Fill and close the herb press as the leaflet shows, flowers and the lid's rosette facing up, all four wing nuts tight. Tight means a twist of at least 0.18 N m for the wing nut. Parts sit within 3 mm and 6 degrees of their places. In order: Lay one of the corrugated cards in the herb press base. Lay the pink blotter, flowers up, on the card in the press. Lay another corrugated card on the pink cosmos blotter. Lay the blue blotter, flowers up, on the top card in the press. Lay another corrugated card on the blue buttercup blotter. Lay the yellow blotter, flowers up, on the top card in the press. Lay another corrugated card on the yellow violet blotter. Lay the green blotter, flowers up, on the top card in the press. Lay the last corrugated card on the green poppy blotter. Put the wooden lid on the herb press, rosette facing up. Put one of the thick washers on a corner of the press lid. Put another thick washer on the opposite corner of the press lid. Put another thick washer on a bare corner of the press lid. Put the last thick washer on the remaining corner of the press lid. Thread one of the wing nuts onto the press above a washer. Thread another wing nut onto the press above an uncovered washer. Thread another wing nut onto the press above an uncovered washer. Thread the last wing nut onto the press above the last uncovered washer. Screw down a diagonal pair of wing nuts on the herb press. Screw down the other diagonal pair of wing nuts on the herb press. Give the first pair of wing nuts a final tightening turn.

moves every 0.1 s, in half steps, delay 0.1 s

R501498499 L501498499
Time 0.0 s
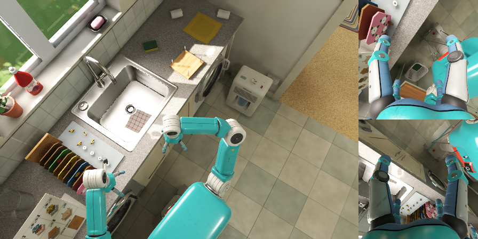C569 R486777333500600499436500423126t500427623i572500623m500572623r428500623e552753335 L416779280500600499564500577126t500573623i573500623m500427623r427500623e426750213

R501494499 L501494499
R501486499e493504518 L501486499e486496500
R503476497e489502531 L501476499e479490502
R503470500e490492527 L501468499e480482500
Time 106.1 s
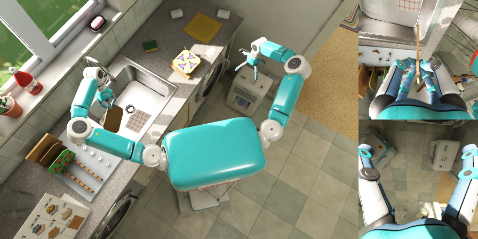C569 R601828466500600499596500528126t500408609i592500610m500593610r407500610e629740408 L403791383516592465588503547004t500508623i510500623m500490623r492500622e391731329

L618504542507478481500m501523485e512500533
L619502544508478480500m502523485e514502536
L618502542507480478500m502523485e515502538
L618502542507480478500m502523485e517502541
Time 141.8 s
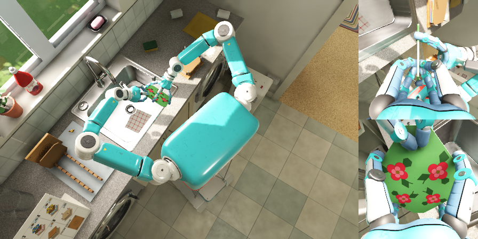C569 R460809407448569450518566573126t500419618i581500618m500580618r420500619e548740458 L446795402556572540492457590003t500508622i509500622m500491622r492500623e401734313

Li479502486r523502484
Li479502486r523502483
R500498496 Li479502486r523502483
Li479502486r523502484
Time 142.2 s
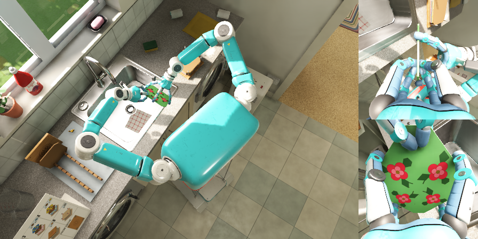C569 R460809407448569450518566573126t500419618i581500618m500580618r420500619e548740458 L446794402556572540492457590003t500508622i509500622m500491622r492500623e401734313

Li479502486r523502484
Li479502486r523502484
Li479502486r523502484
Ri491499504m500492504r508499503 Li479502486r523502484
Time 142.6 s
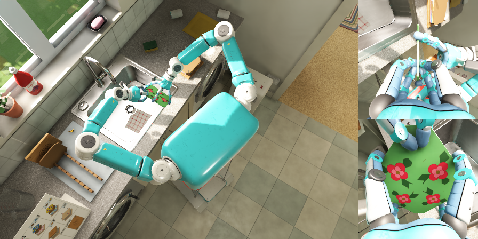C569 R459809407448569450518566573126t500419618i581500618m500580618r420500619e548740458 L446794402556572540492457590003t500508622i509500622m500491622r492500623e401734313

Lt500492496i489501494m500512494r512501493
Ri491499504r508499503 Lt500501500i499500500m500501500r501500500
Ri491499504r508499504 Lt500502500i501500500m500499500r499500500
Ri491499504r508499504 Lt500503500i502500500m500497500r498500500
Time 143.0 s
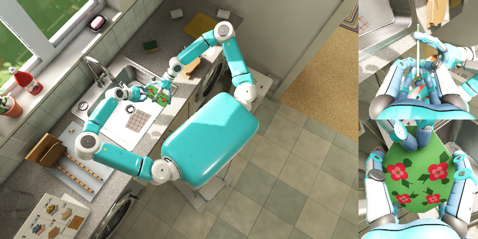C569 R459809407448569450518566572126t500419618i581500618m500580618r420500618e548740458 L446794402556572540492457590006t500509623i510500623m500490623r491500623e401734313

Ri491498504r508498504 Lt500503499i503500499m500497499r497500499
Ri491498504r509498503 Lt500508500i508500500m500492500r491500500
Ri491498504r509498503 Lt500509501i511500500m500489500r488500500
Ri491498504r508498503 Li512500500m500489500r491500500
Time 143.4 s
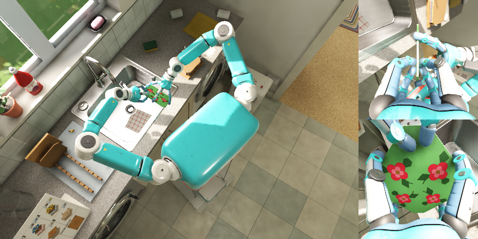C569 R459809406448569450518566573126t500419618i581500618m500580618r420500618e548740458 L446794402556572540492457590017t500515622i515500623m500485623r486500623e401734313

Ri491498504r508498504 Li505500500m500495500r495500500
Ri491498504r508498504 Lm500499500
Ri491498504r509498504 Li498500501e496510498
Ri491498504r509498504 Le490528496
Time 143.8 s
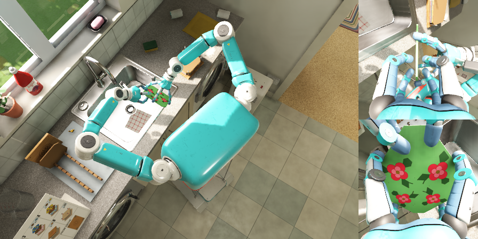C569 R459809406448569450518566573126t500419618i581500618m500580618r420500618e548740458 L446794402556572540492457590029t500520623i522500623m500478623r479500623e401734313

Ri491498504r509498504 Le486540495
Ri491498504r509498504 Le484548491
Ri491498504r509498504 Le486550493
Ri491498504r509498504 Le488554494
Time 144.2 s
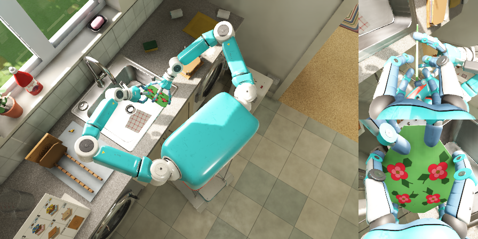C569 R459809406448569450518566573126t500419618i581500618m500580618r420500618e548740458 L446794402557572540492457590028t500520623i521500623m500479623r479500623e398742312

Ri491498504r509498504 Le490554496
Ri491498504r509498504 L500498498e492556496
Ri491498504r509498504 L496494496e494548494
Ri491498504r509498504 L486480489e496520488
